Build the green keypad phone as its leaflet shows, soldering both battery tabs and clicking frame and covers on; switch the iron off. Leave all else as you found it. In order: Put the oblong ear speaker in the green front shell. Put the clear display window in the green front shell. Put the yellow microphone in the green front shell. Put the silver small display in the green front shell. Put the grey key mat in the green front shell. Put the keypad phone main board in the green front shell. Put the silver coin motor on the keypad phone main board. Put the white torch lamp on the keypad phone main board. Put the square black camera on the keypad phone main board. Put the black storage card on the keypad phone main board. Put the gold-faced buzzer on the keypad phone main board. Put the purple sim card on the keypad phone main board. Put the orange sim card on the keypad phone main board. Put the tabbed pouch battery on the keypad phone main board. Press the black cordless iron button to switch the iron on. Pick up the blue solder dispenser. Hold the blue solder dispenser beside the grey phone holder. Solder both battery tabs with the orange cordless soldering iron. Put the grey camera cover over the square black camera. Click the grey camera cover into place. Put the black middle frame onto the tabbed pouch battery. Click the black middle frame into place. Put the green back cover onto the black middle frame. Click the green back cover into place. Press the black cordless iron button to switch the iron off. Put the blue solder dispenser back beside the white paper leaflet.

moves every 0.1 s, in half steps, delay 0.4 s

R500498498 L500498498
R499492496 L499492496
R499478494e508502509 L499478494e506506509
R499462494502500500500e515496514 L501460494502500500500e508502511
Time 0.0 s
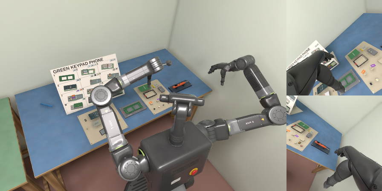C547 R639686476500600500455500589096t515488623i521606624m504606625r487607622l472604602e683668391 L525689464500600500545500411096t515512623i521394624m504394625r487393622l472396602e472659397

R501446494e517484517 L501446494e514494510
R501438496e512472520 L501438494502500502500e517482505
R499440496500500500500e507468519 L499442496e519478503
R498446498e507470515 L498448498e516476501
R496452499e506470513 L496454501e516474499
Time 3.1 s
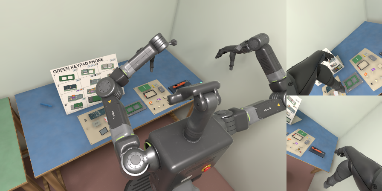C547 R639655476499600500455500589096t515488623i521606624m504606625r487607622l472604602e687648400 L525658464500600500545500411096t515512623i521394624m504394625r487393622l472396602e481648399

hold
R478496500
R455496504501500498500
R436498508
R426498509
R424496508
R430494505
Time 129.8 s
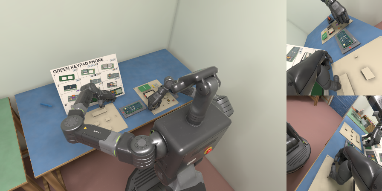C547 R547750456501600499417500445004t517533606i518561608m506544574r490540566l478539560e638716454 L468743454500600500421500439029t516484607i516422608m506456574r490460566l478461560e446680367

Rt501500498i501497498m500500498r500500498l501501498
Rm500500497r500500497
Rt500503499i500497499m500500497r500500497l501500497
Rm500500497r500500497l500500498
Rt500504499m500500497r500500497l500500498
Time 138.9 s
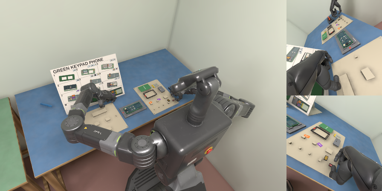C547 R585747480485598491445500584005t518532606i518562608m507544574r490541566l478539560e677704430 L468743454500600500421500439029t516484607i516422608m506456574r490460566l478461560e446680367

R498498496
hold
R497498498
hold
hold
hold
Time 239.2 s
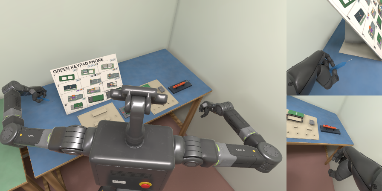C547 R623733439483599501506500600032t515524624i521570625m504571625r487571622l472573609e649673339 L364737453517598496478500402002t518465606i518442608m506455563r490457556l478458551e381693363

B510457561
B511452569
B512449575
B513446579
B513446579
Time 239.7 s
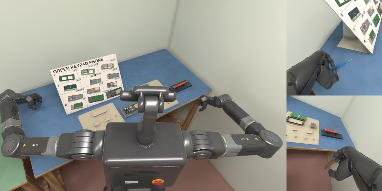C547 R622732452483599499495500600032t515524624i521570625m504571625r487571622l472573609e658672355 L363737439518598498488500401002t518465606i518442608m506455563r490457556l478458551e389693351

B512447577
B512450573
B511454567
B509461557
B506468546
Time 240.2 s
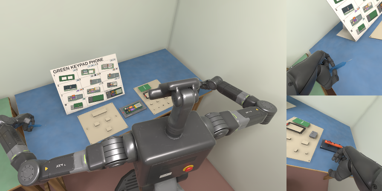C547 R613733486484599494466500594032t515524624i521570625m504571625r487571622l472573609e675673400 L369737398517598503518500402002t518465606i518442608m506455563r490457556l478458551e417693324

B505476534
B503485521
hold
hold
hold
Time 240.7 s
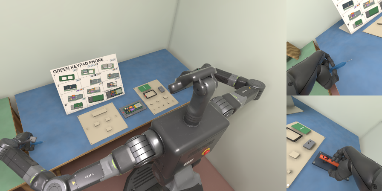C547 R600733509485598491447500585032t515524624i521570625m504571625r487571622l472573609e679673440 L381737372516598507538500408002t518465606i518442608m506455563r490457556l478458551e444693308

hold
hold
hold
hold
hold
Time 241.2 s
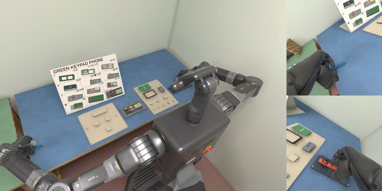C547 R598732511486599491445500584032t515524624i521570625m504571625r487571622l472573609e678673447 L382738369516598507540500409002t518465606i518442608m506455563r490457556l478458551e449693307

hold
R498504506506502492500
R498508511511502483500
R496514514514504478500
R496516514516504479500
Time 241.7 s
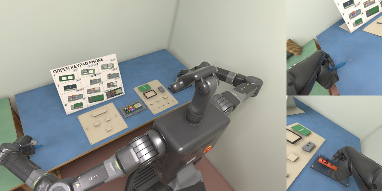C547 R598733511486599491445500584032t515524624i521570625m504571625r487571622l472573609e678673447 L382737369516598507540500409002t518465606i518442608m506455563r490457556l478458551e449693307

R496512509512504486500
hold
R499498502501500498500
hold
hold
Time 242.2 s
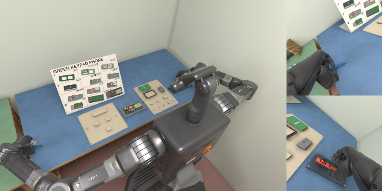C547 R598735514499600500448499585032t515524624i521570625m504571625r487571622l472573609e676681448 L382737369516598507540500409002t518465606i518442608m506455563r490457556l478458551e449693307

hold
Li501507496
hold
hold
hold
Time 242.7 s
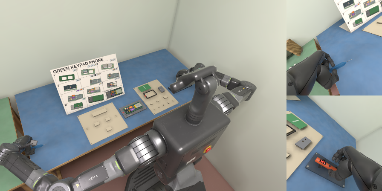C547 R598735514500600501448499585032t515524624i521570625m504571625r487571622l472573609e675683448 L382737369516598507540500409002t518465606i518442608m506455563r490457556l478458551e449693307

hold
R502516501
R502532501
R502538501
R502530501
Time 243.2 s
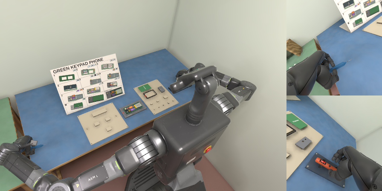C547 R598735514500600501448499585032t515524624i521570625m504571625r487571622l472573609e675683448 L382737369516598507540500409002t518465606i518442608m506455563r490457556l478458551e449693307

R502516501
R500506500
hold
R500500500
hold
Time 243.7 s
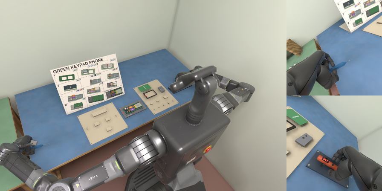C547 R598742515500600501448499585032t515524624i521570625m504571625r487571622l472573609e674686448 L382737369516598507540500409002t518465606i518442608m506455563r490457556l478458551e449693307

Rt500504500i500494500m500495500r500494500l500494500
Rt500510500i500489500m500489500r500489500l500489500
Rt500511500i500494500m500489500r500493500l500492500
Rt500503500i500494500m500495500r500494500l500495500
Rt500498500i500498500r500496500l500497500
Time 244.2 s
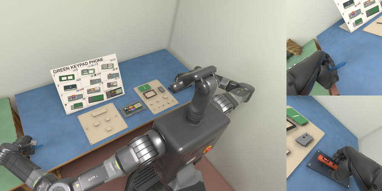C547 R598742514500600501448499585031t515524624i521570625m504570625r487570622l472572609e674687447 L382737369516598507540500409002t518465606i518442608m506455563r490457556l478458551e449693307

Rt501514495i500491497m500496498r500494500l500495500
Rt503529488i499485494m500492496r500497500
Rt503530488i499485494r501496498
Rt503529488i499485494r501494498
Rt503531486i499483493m501493497
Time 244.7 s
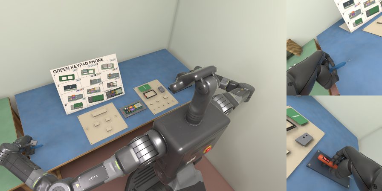C547 R598742514500600501448499585016t515530624i521561626m504561626r487560622l472562609e674687447 L382737369516598507540500409002t518465606i518442608m506455563r490457556l478458551e449693307

Rt503528487i499484493r500495498
Rt502526489i499486494m500494497
Rt502523491i500487495m500495498
Rt502522492i500488496r501496498
Rt501521492i500489496m500496498
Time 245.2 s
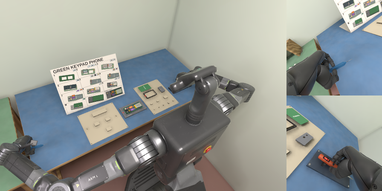C547 R598742514500600501448499585011t516533624i521559625m504559625r488559622l472558609e674687447 L382737369516598507540500409002t518465606i518442608m506455563r490457556l478458551e449693307

R501498503t501520493
Rt501519493i500490496r500497499
R501498503
Rm500496499
R501498503t501521492i499489496
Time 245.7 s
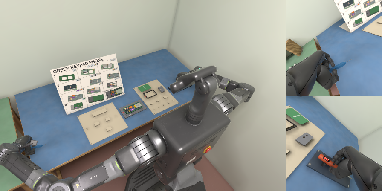C547 R598742514500600501448499585012t516533624i521560625m504560625r488559622l472558609e674687447 L382737369516598507540500409002t518465606i518442608m506455563r490457556l478458551e449693307

Rt501523491i499488496m500495498
R501496503r500496498
R501486503t502522492
R501472503
R501458503t501521492i499489496m501496498r501497499
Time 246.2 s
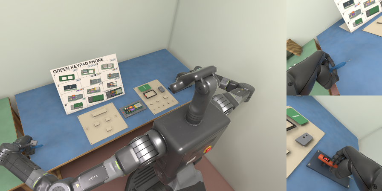C547 R598742514500600501448499585012t516532624i521559625m504560625r487559622l472558609e674687447 L382737369516598507540500409002t518465606i518442608m506455563r490457556l478458551e449693307

R500456500
R500470500
R500486500
R502496501
hold
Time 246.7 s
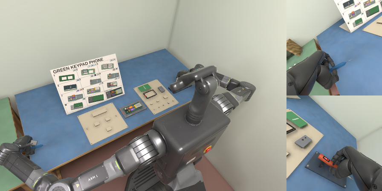C547 R598737515500600501448499585012t516533624i521560625m504560625r487559621l472558609e675684448 L382737369516598507540500409002t518465606i518442608m506455563r490457556l478458551e449693307

hold
hold
Lt500495499
R501500498
hold
